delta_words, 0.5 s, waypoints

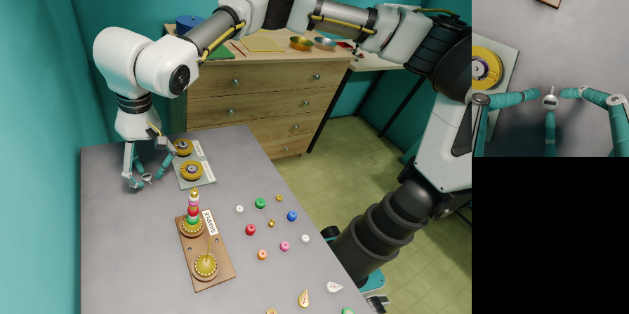R -143 475 384, 0 100 0, -97 0 -25, 35, tips 0 -24 199, 20 12 199, -21 12 199. Base. Camera 493, 11 70 71, 99 -15 0

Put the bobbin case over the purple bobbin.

R right 0 close 28t500510500i493497500m508496500 B500500500
